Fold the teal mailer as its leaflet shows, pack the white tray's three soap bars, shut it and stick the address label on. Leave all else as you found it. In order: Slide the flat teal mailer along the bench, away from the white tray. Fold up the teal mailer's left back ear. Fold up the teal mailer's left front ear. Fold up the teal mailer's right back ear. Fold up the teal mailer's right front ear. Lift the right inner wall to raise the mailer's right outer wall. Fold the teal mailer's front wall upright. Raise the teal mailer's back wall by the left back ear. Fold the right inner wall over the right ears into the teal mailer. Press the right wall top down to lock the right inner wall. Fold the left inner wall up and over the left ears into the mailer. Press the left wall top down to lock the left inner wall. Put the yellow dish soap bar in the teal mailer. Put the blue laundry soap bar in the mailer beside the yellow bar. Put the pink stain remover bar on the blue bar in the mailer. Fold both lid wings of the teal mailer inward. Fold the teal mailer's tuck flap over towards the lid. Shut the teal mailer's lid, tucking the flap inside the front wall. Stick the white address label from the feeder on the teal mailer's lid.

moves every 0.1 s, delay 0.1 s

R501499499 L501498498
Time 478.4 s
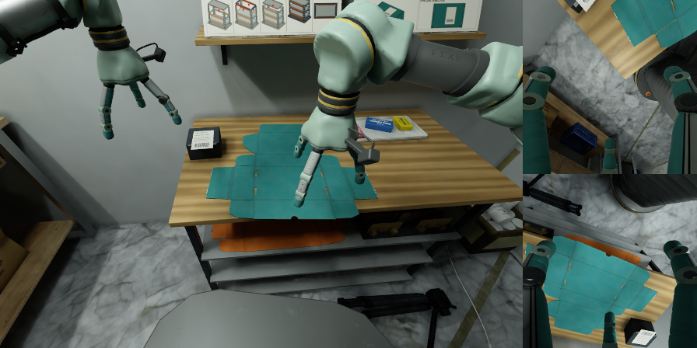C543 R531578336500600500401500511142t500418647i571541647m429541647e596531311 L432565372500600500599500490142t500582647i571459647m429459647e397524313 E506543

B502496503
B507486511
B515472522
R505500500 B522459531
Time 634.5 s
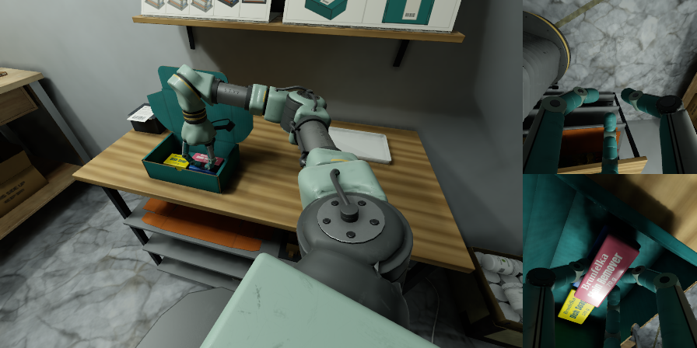C543 R458612388500600500472500404035t500464647i514515643m486515643e527563373 L383587235485598509407489466034t500525646i521487647m479488646e384542161 E440543

hold
Rt500492500i504502499m496502499
Rt500489500
Rt500489500
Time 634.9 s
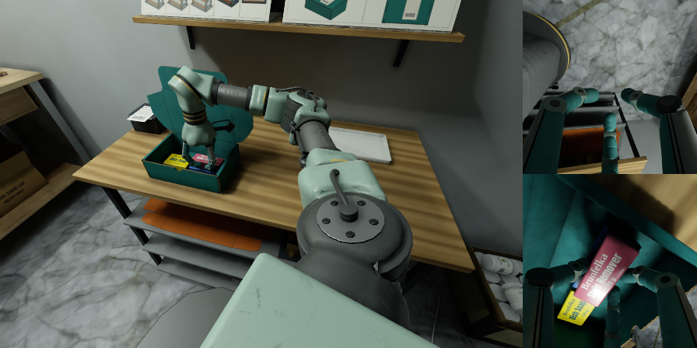C543 R458612388500600500472500404039t500461647i515515642m485515642e527563373 L383587235485598509407489466034t500525646i521487647m479488646e384542161 E440543

Rt500494500i505502499m495502499
Rt500502500i510503502m490502502
Rt500505500i511502503m489502503
Rt500505500i511502503m489502503
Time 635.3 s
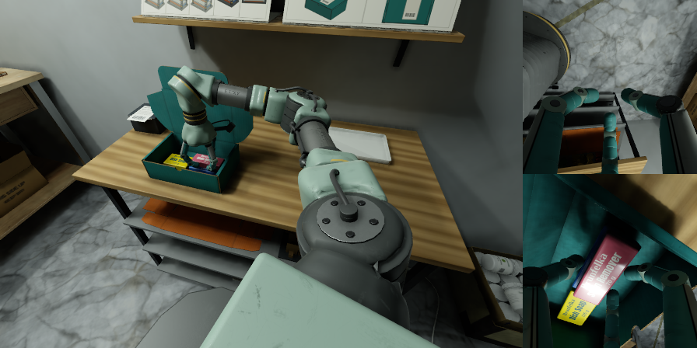C543 R458612388500600500472500404051t500454647i521517642m479517642e527563373 L383587235485598509407489466034t500525646i521487647m479488646e384542161 E440543

Ri507501502m492502502
Ri505501502m495502502
Ri503501502m497501502
Ri502501501
hold
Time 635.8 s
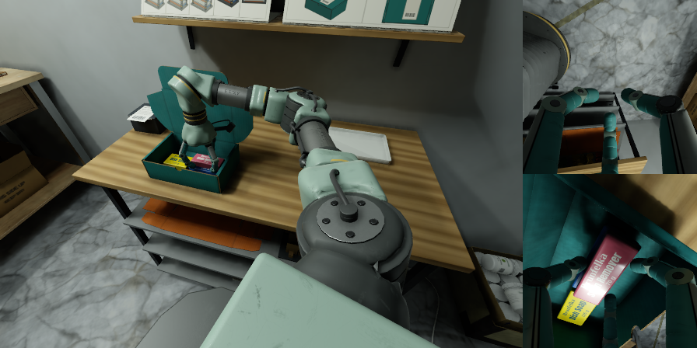C543 R458612388500600500472500404064t500458647i534520646m466520647e527563373 L383587235485598509407489466034t500525646i521487647m479488646e384542161 E440543

hold
R499473496t500496500i506503500m494503500
R497450489501498500500
R491441470502493502500
R487454448504487503500
R482471432504483505500t500499500
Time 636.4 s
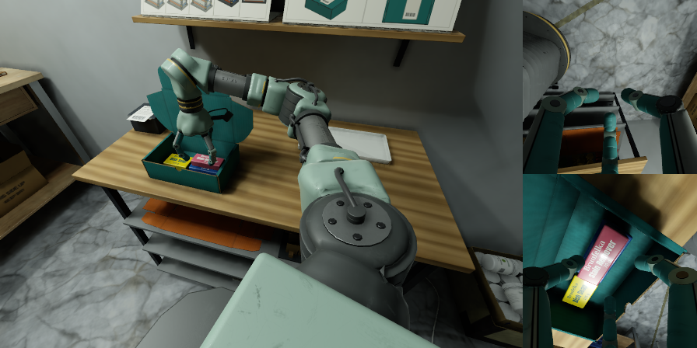C543 R457600385499600501474501403074t500455647i539522646m461522647e526557373 L383587235485599509407489466034t500525646i521487647m479488646e384542161 E440543

R481480426505482505500
R480484424504481505500
R480484424505481505500
R479484424504481505500
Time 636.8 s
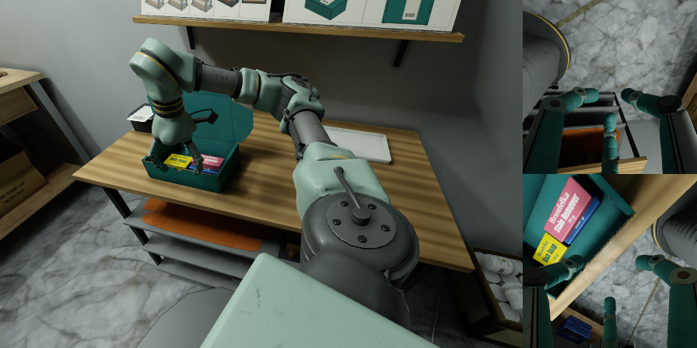C543 R451592362493600506494506400075t500454647i539523646m461523647e520555374 L383587235485598509407489466034t500525646i521487647m479488646e384542162 E440543

R481485428504482505500e453490493
R487489449503487504500
R494494473501493502500
hold
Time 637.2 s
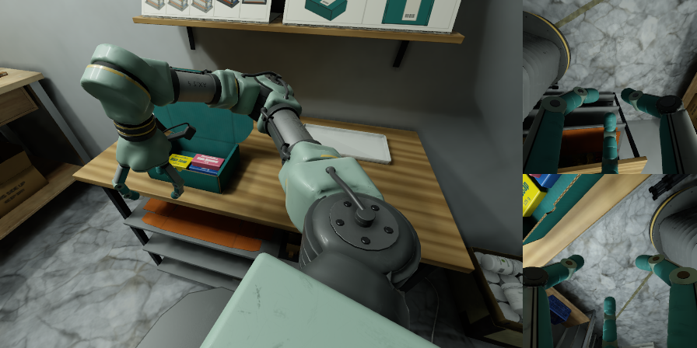C543 R444588338486599509515511402075t500454647i539523646m461523647e505553372 L383587235485598509407489466034t500525646i521487647m479488646e384542162 E440543

hold
hold
hold
hold
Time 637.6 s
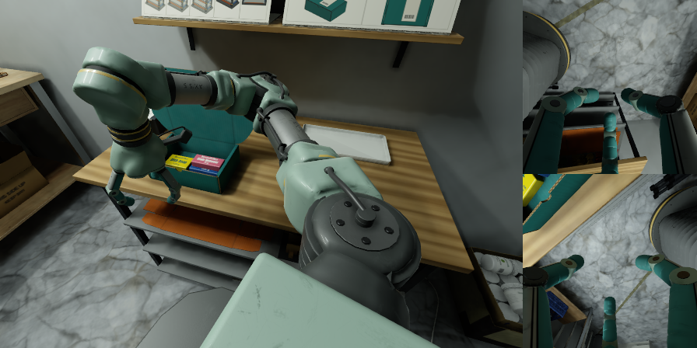C543 R443588336485598509516511402075t500454647i539523646m461523647e504553371 L383588235485598509407489466034t500525646i521487647m479488646e384542161 E440543

hold
R501499500
hold
hold
B501501498
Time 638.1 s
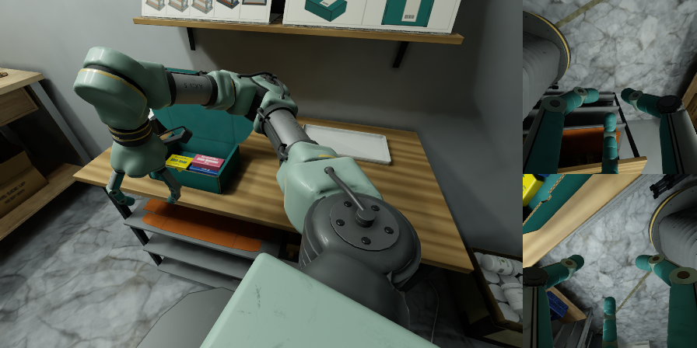C543 R443588336485598509516511402075t500454647i539523646m461523647e504553371 L383588235485598509407489466034t500525646i521487647m479488646e384542162 E440543

B502503493
B505507485
B509511476
B512515468
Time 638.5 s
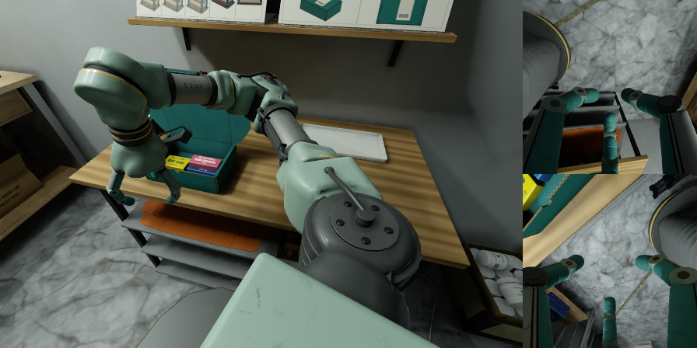C543 R443588336485598509516511402075t500454647i539523646m461523647e503553371 L383587235485598509407489466034t500525646i521487647m479488646e385542161 E440543

R499499499 B515518460
B518522452
B521525445
B523528438
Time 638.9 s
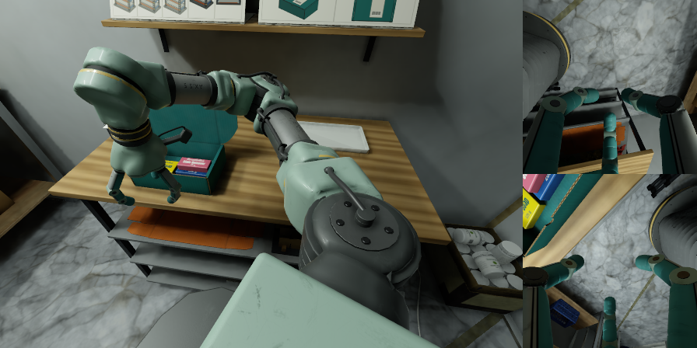C543 R443588336485598509516511402075t500454647i539523646m461523647e503553372 L383588235485598509407489466034t500525646i521487647m479488646e387542160 E440543

B526530432
B528532427
B530534422
B532536418
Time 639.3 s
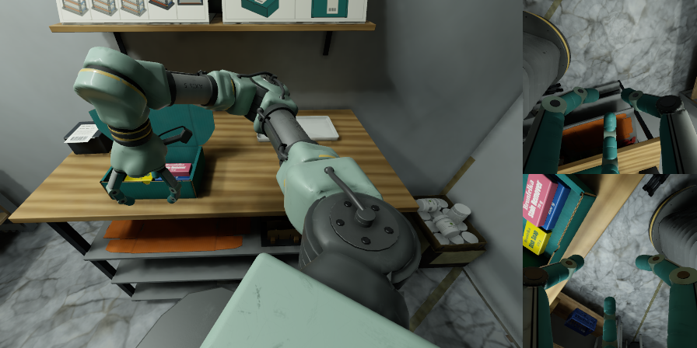C543 R443588336485598509516511402075t500454647i539523646m461523647e504553372 L383588235485598509407489466034t500525646i521487647m479488646e384542162 E440543

B534537414
B534538412
B535539410
B535540409
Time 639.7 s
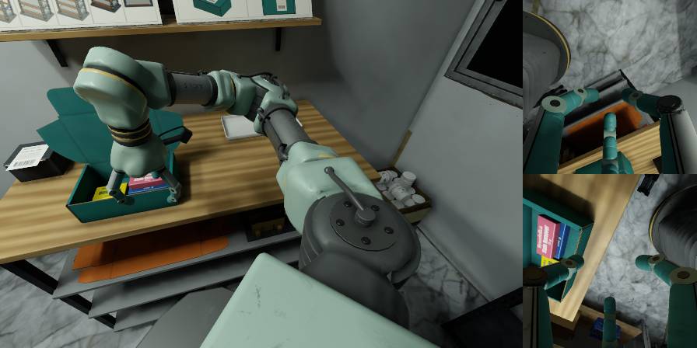C543 R443588336485599509516511402075t500454647i539523646m461523647e502553373 L383588235485599509407489466034t500525646i521487647m479488646e389542159 E440543

B536540409
B535539410
B535538411
B533537414
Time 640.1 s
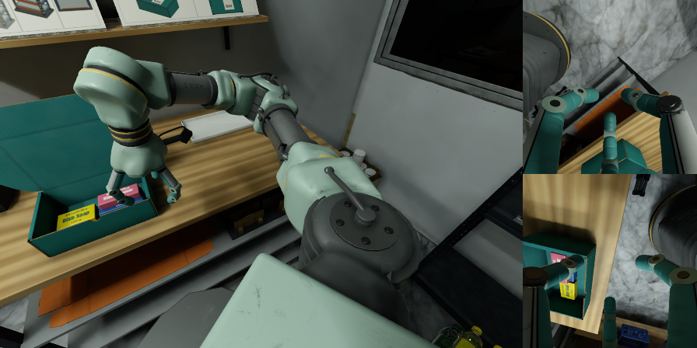C543 R443588336485598509516511402075t500454647i539523646m461523647e502553373 L383588235485599509407489466034t500525646i521487647m479488646e389542159 E440543

B532536417
B531535421
B529533425
B527531430
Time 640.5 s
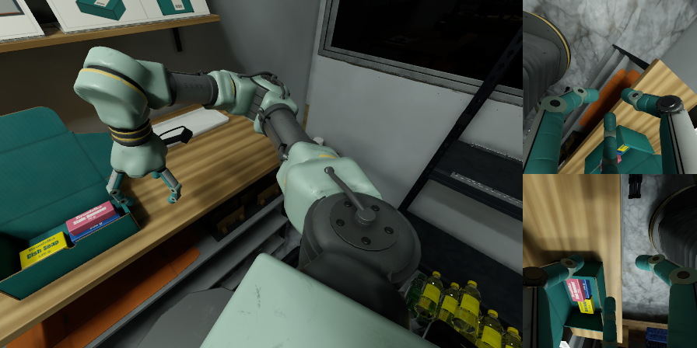C543 R443588336485598509516511402075t500454647i539523646m461523647e503553372 L383588235485599509407489466034t500525646i521487647m479488646e388542159 E440543

B524528436
B521526443
B518522450
B516519457
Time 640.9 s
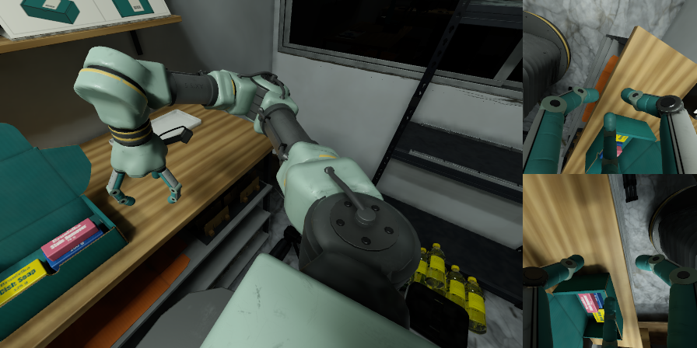C543 R444588336485599509516511402075t500454647i539523646m461523647e504553372 L383588235485599509407489466034t500525646i521487647m479488646e387542160 E440543

B513516465
B510512474
B507508482
B504504490
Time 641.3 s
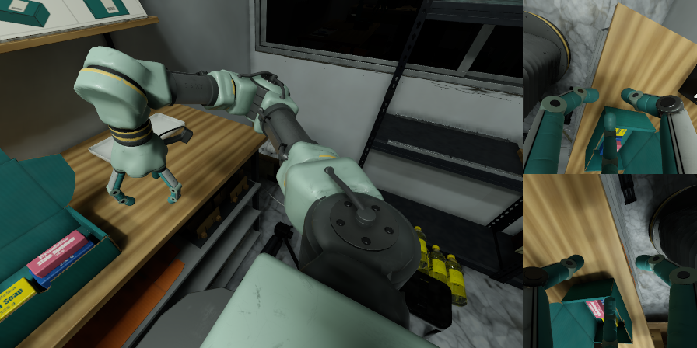C543 R444588336485599509516511402075t500454647i539523646m461523647e505553372 L383588235485599509407489466034t500525646i521487647m479488646e386542161 E440543

hold
hold
hold
hold
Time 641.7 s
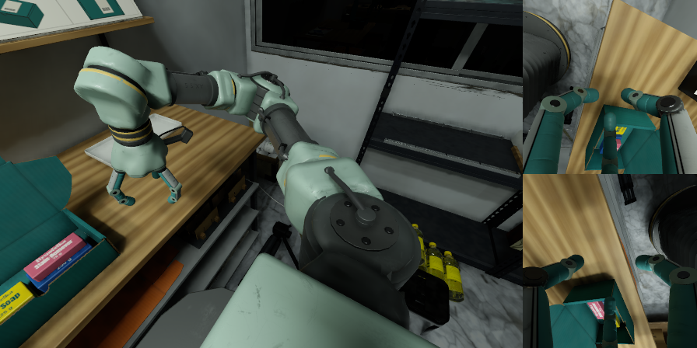C543 R444588336485598509516511402075t500454647i539523646m461523647e505553371 L383588235485598509407489466034t500525646i521487647m479488646e384542161 E440543

hold
E503500
E519497
E548492
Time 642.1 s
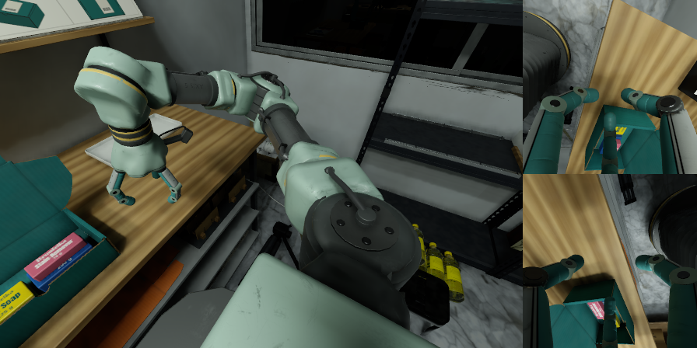C543 R444588337485599509516511402075t500454647i539523646m461523647e505553371 L383588236485599509406489466034t500525646i521487647m479488646e384542162 E441543

E584486
E616480
E639477
E649475
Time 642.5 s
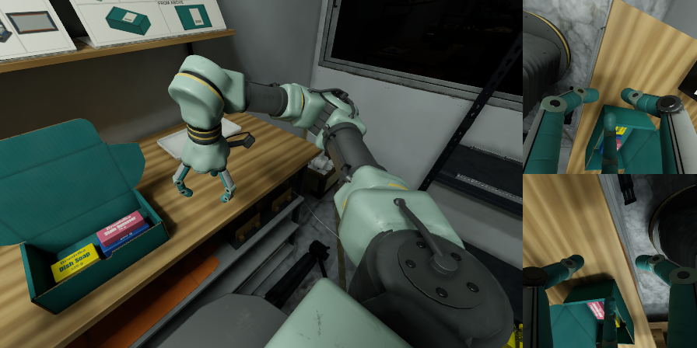C540 R480589349489598513483511402075t500454647i539523646m461523647e549554362 L390589273489598513401489498034t500525646i521487647m479488646e367543203 E459540

E644476
E625479
E593484
E556490
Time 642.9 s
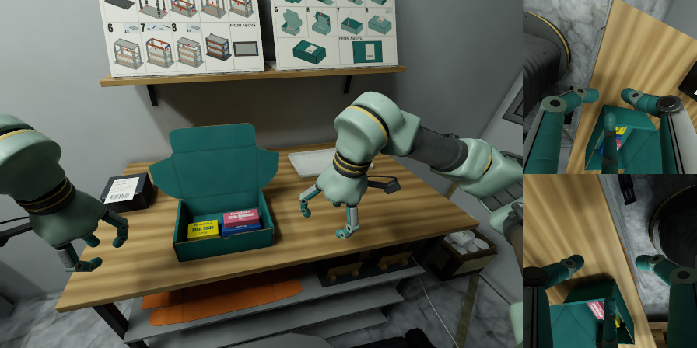C534 R546590341498598517433511427075t500454647i539523646m461523647e611555315 L429590326498598517415489552034t500525646i521487647m479488646e372545279 E492534

hold
hold
hold
hold
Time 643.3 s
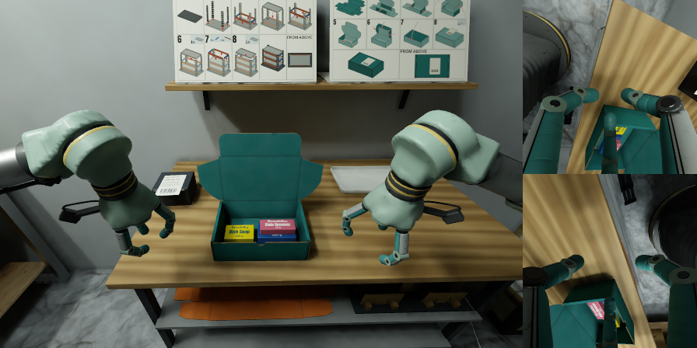C533 R560591334500598517424511437075t500454647i539523646m461523647e622556299 L443591335500598517423489563034t500525646i521487647m479488646e380545297 E500533

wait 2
R495486515499507507500 L505486515499493493500t500506500i506497500m494497500
R490473532497514515500 L509473530497485485500t500514500i513493500m487492500
R485462546496520521500 L513462544496479479500t500519500i517490500m483490500
R484460550496522522500 L513460547496478478500
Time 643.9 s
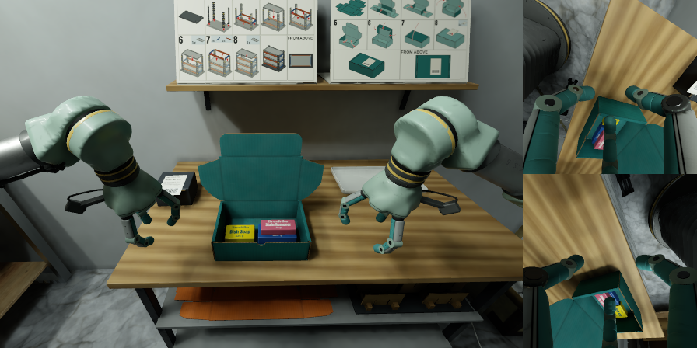C533 R558586340492598516417502444075t500454647i539523646m461523647e620556301 L445586341508598516417498556053t500535647i529483647m470483647e381545298 E500533

R484459549496522522500 L514460547497478478500
R484459548496522522500 L514460546497478478500
R484459548497522522500 L515461546497478478500
R483462550497521522500 L515462548496479478500
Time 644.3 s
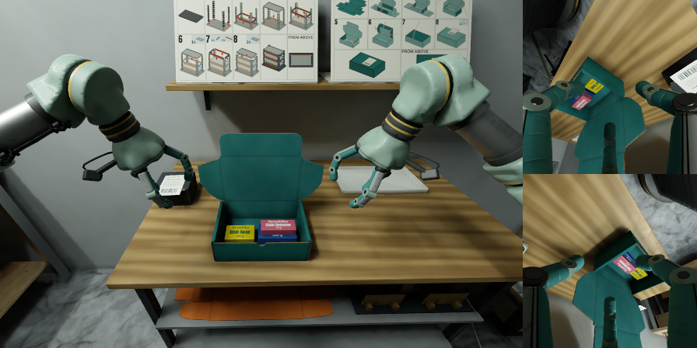C533 R552572357471594515408477468075t500454647i539523646m461523647e613555306 L450572357529594516408523532075t500546646i539477647m461477646e386545302 E500533

R482467555497519519500 L517467553497480480500i501500500
R481475559497516516500 L518473558497483483500
R479486563498511510500 L520486562499489489500
R480496561500506506500 L519496562500494494500
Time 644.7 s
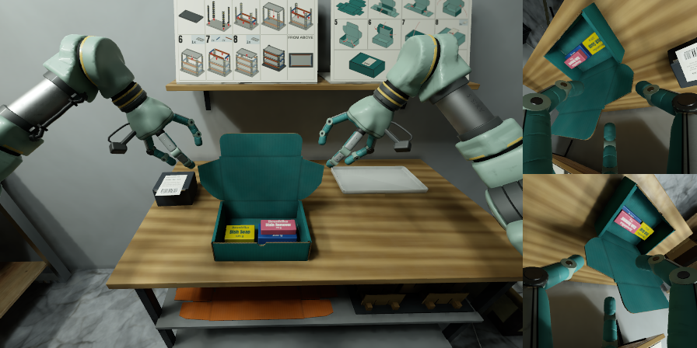C533 R546561377454587519411455489075t500454647i539523646m461523647e602552314 L457562376546587520411545510075t500546646i540477647m461477646e395544310 E500533

R485502544 L514502545
R492502523
L502499505
hold
